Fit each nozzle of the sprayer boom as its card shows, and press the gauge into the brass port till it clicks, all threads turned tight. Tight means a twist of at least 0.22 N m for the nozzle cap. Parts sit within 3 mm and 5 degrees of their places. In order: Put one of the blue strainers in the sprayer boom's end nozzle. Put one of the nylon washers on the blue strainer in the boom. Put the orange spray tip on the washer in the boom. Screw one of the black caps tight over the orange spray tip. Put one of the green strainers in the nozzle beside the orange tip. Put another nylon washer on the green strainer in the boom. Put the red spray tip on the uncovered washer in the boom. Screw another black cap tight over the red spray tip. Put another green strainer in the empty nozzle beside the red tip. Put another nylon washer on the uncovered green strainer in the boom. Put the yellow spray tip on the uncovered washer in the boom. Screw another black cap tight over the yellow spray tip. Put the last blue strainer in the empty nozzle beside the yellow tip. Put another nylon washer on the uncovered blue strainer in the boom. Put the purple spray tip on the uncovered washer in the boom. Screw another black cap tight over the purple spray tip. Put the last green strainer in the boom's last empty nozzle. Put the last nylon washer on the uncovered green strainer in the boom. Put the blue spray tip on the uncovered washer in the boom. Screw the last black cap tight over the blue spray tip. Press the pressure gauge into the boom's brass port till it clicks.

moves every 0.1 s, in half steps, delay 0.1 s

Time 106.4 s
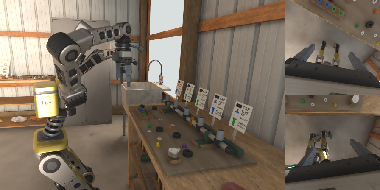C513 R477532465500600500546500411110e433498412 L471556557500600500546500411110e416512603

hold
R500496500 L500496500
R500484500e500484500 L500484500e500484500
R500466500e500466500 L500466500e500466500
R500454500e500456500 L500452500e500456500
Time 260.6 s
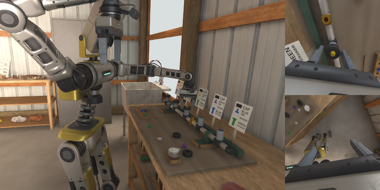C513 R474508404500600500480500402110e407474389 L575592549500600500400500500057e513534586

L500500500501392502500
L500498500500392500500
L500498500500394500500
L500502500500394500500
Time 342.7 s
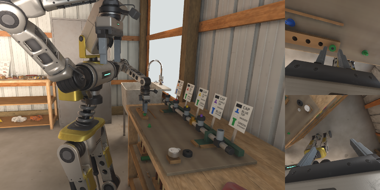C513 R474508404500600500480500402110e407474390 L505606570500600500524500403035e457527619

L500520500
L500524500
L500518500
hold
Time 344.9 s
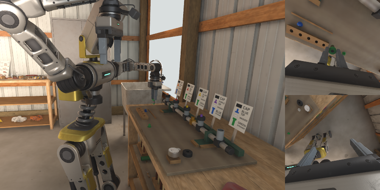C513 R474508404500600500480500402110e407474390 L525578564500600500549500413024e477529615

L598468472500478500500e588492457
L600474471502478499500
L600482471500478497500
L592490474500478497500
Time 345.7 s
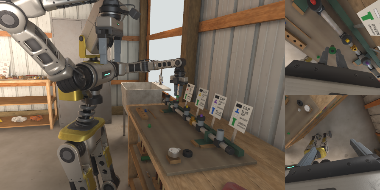C513 R474508404500600500480500402110e407474390 L561571554500600500574500433024e505528596

L504506499
hold
hold
hold
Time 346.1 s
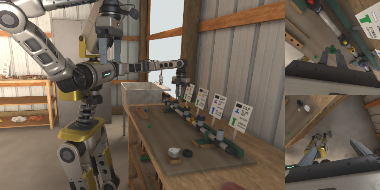C513 R474508404500600500480500402110e407474390 L562572553500600500575500434024e505528596

B500500497
B500500488
B500500474
R499500498 L500500497 B500500460
B500500449
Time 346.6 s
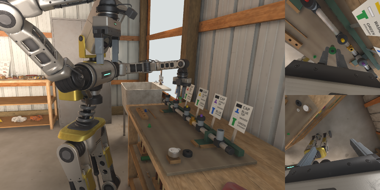C513 R470508402500600500475500403110e400474391 L565572546500600500571500430024e512528590

B500500440
B500500432
R497500500 L500498497 B500500427
B500500424
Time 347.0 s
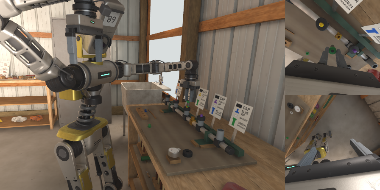C513 R452508395500600500457500410110e380475399 L572572520500600500557500418024e530528572

B500500425
B500500428
B500500433
B500500441
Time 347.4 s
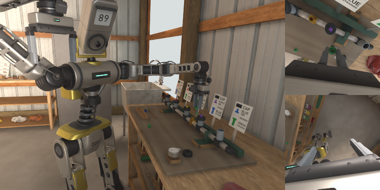C513 R429508392500600500438500421110e361475411 L575572486500600500537500407024e544528547

B500500451
R503500500 L500502503 B500500463
B500500476
L502500503 B500500490
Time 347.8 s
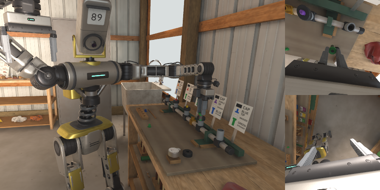C513 R416508393500600500428500430110e352474420 L572572467500600500524500403024e550528534

R503500500 L502500503
hold
hold
hold
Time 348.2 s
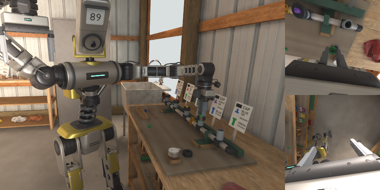C513 R415508393500600500428500431110e352474420 L572572466500600500524500403024e550528534

L517492496
L539484489
L568488481
L586498476
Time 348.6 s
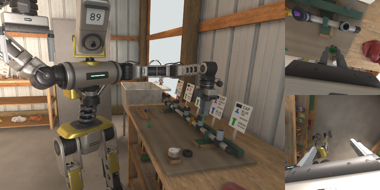C513 R415508393500600500428500431110e352474420 L578570464500600500524500403024e550527528

L584508477
L570516482500502497500
L543524489
L518526494
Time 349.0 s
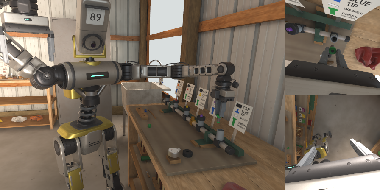C513 R415508393500600500428500431110e352474420 L594572460500600500523500403024e550527516

L504520499
L502510499
L500504500
hold
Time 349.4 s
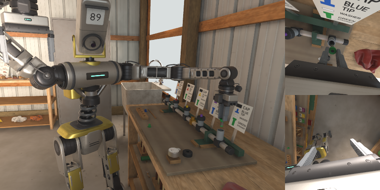C513 R415508393500600500428500431110e352474420 L596576460500600500523500403024e550529515

hold
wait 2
L501506504
L503512510
L501518509
